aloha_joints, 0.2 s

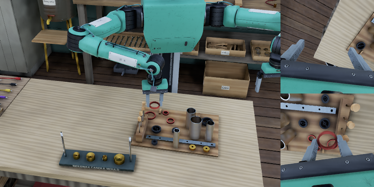R joints 100 37 -102 105 96 -81 66, 566 -149 954, 0 1 -100, 0 -100 -1, 48. L joints 101 54 -92 91 97 -97 37, 622 356 1048, 0 0 -100, 0 -100 0, 110. Torso joints 600. Camera 1808 -308 1923, -81 6 -59, 8 100 -1
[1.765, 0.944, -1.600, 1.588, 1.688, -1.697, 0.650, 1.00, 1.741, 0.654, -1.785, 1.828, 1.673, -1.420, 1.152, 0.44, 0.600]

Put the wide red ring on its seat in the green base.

[1.765, 0.944, -1.600, 1.588, 1.688, -1.696, 0.650, 1.00, 1.745, 0.723, -1.789, 1.762, 1.677, -1.440, 1.019, 0.35, 0.600]
